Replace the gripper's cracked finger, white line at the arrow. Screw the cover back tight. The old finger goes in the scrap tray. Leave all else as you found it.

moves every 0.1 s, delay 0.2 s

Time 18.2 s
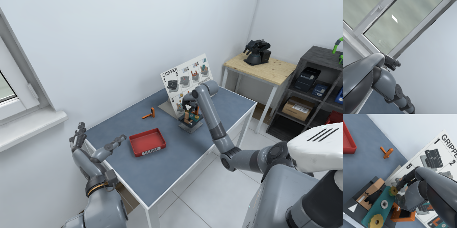C542 R523674458503599510423497563000t517542620i525568626m506544570r487540562e570678375 L452596339519501598597514482096t517513622i529394624m506393625r482393621e480676240

R486504499t503495501i499485495m500500497
R495504516t501495502i500502501m500500497r500501498
R506502523t500491503i501511504m500500506r500499506
R514503519t496495502m500500506r500500506
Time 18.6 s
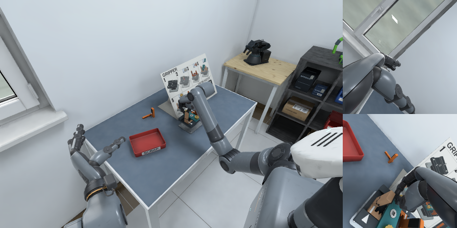C542 R517673453504600509422498562000t518536621i524552621m506544566r487540559e568678373 L452596337518501598597514482096t517513622i529394624m506393625r482393621e480676240

R514506514t491498501m500500506r500499506
R507509507t494498501m500500504r500501504 L501501506
Rt494496501m500500503
Rt495494501
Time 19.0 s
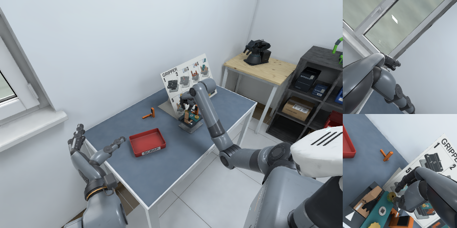C542 R520672459504600509422497562003t519534623i525562625m506544572r487540565e568676377 L452596337518501598597515482096t517513622i529394624m506393625r482393621e480676239

Rt499498500 L500499500
R499499499t502501500 L500499498
hold
hold
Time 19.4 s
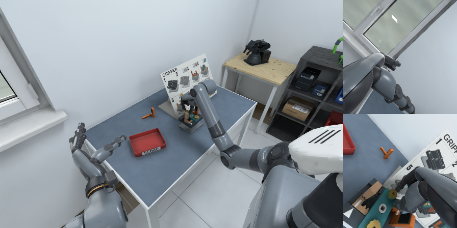C542 R521674460504600508422498562008t514528624i525562625m506544575r487540567e569676377 L452596338518501598597514482096t517513622i529394624m506393625r482393621e480676240

hold
R505500492
R507499483t501501499
R499499480
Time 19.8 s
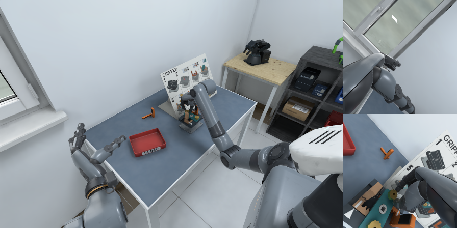C542 R521674459504600509422498562007t516530624i525562625m506544575r487540567e569676377 L452596338518501598597514482096t517513622i529394624m506393625r482393621e480676240

R490500481i499491498
R487500492i499488497
R488500506
R496500517i500499500
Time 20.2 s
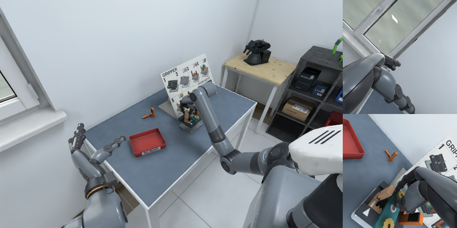C542 R519674452504600509422498562006t517531623i525563625m506544575r487540567e569680373 L452596338518501598597514482096t517513622i529394623m506393625r482393621e480676240

R506500521i500502501 L500500502
R514500517
R517501510t496509499
R512501497t498509499
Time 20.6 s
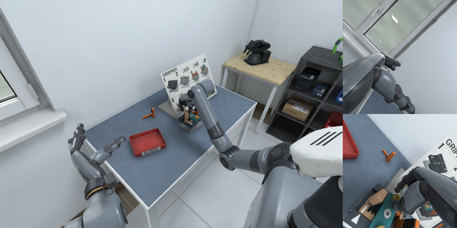C542 R519674458504600508422498562014t519522624i525561625m506544575r487540567e568677376 L452596337518501598597514482096t517513622i529394624m506393625r482393621e480676240

R504499484t499503500 L500500499
R494499478t501500500
R486500479i499491498
R486500491i499487497
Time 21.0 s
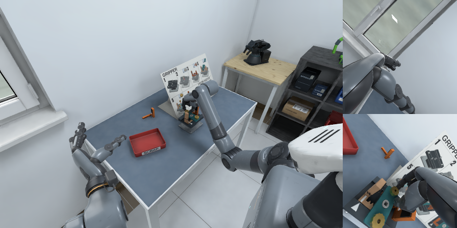C542 R523674456504600509422497563010t516532623i526573627m506544575r487540567e571678375 L452596339518501598597514482096t517513622i529394624m506393625r482393621e480676240

R488500505t500499500
R496501516i500499500 L500500501
R505501521i500502501 L500500501
R514500518
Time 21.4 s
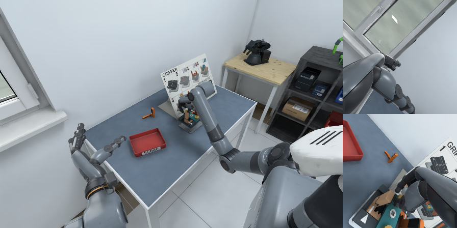C542 R517674454504600509422498562006t518529624i525560624m506544575r487540567e568678374 L452596338518501598597514482096t517513622i529394624m506393625r482393621e480676240

R517500511t496510498
R512501497t497510498
R505500483t499503500
R494499478 L499500497
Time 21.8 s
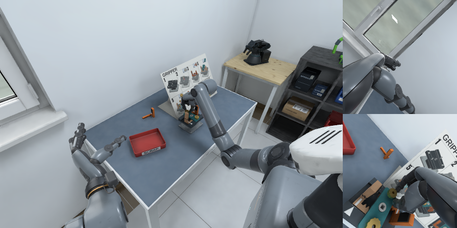C542 R523674460504600508422498562007t517530623i525562625m506544575r487540567e570676377 L453596338518501598597514482096t517513622i529394624m506393625r482393621e480676240

R486500479t501498501i499491498
R485500491i499487497
R488500505t501499500
R496501516i500499500
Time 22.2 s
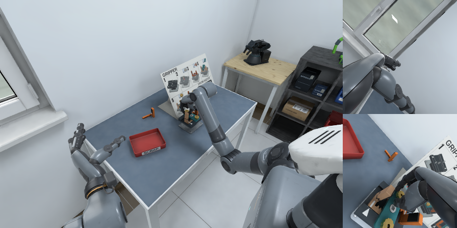C542 R519674452504600509422498562006t516531624i525564625m506544575r487540567e570679373 L452596338518501598597514482096t517513622i529394623m506393625r482393621e480676240

R506501521i500502501 L501500502
R514500518
R517501511t496510498
R513501497500500500500t497510498
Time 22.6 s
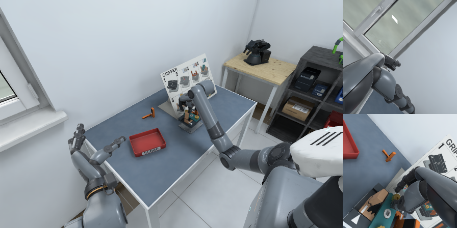C542 R519674458505600508422498562014t519522625i525562625m506544575r487540567e569677376 L452596337518501598597514482096t517513622i529394623m506393625r482393621e480676240

R505499483t499503499
R493499478e495508487 L499500496
R485500479t501498501i499490498
R485500490i499486497
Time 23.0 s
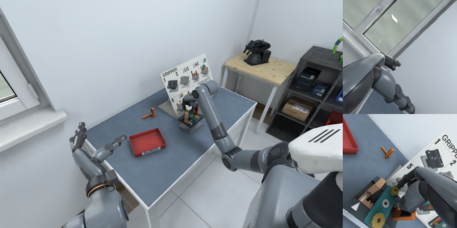C542 R523674456504600509422497563010t516532623i526573627m506544575r487540567e571678375 L453596339519501598597514482096t517513622i529394624m506393625r482393621e480676240

R488500505 L501499500
R496501517i500499500
R506501521i500502501 L500500502
R514500517
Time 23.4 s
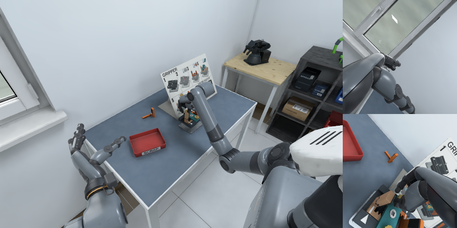C542 R517674454505600508422498562006t517529624i525559624m506544575r487540567e568678374 L452596338518501598597514482096t517513622i529394624m506393625r482393621e480676240

R517501511t496510498
R513501497t498510498i500501500
R505500484t500503499
R494499478t500499500
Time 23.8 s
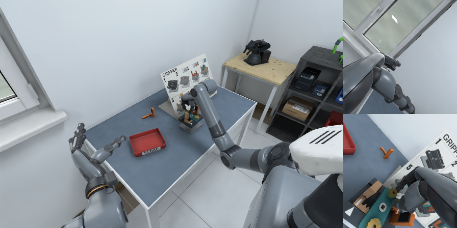C542 R523674459504600508422498562006t517530624i525562625m506544575r487540567e570676377 L452596338518501598597514482096t517513622i529394623m506393625r482393621e480676240

R486500479i499491498
R485500491i499486497
R488500505
R496500516i500499500
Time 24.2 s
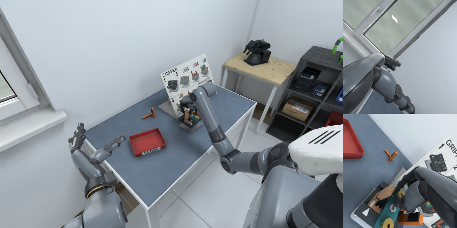C542 R519674452504600509422498562007t516531624i525564625m506544575r487540567e570679373 L452596338518501598597514482096t517513622i529394624m506393625r482393621e480676240

R506500521i500502501
R514500518t498504499
R516501510t497510498
R512502496t499509498
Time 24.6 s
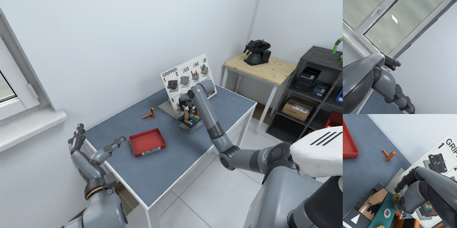C542 R519674458505600508422499562014t518522625i525561625m506544575r487540567e568677376 L452596337518501598597514482096t517513622i529394624m506393625r482393621e480676240

R505500483t500503500
R494499478t500499500
R486500479i499491498
R485500491i499487497
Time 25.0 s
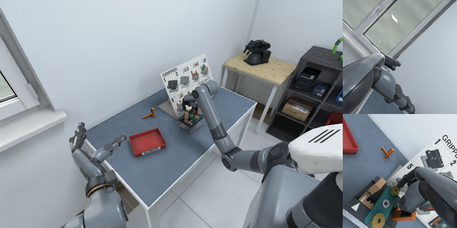C542 R523674456504600509422497563010t516532623i526573627m506544575r487540567e571678375 L452596339518501598597514482096t517513622i529394624m506393625r482393621e480676240

R488500505i499493498
R496501517i500499499
R506501521i500502500
R514500516t498505500i500502501
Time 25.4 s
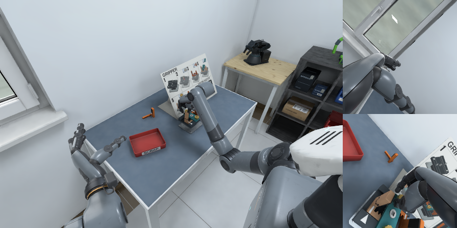C542 R517674454504600508422498562007t517529624i525560624m506544575r487540567e568678374 L452596338518501598597514482096t517513622i529394624m506393625r482393621e480676240

R515501509t497510499
R510501503t499509499
Rt500502499
R500498498
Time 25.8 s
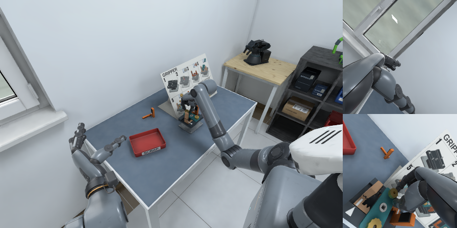C542 R522675459504600508422498562006t517530624i525562625m506544575r487540567e570677377 L453596338518501598597514482096t517513622i529394624m506393625r482393621e480676240

Rt500498500
R500500498i500499499
R501500492
R502499485i500498499
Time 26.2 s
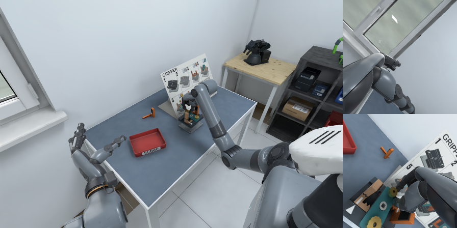C542 R523674459504600508422498562006t516531623i525563625m506544575r487540567e571677377 L452596338518501598597514482096t517513622i529394624m506393625r482393621e480676240

R495499481
R488500481i499489498
R486500491i499486497
R489500506e491494503
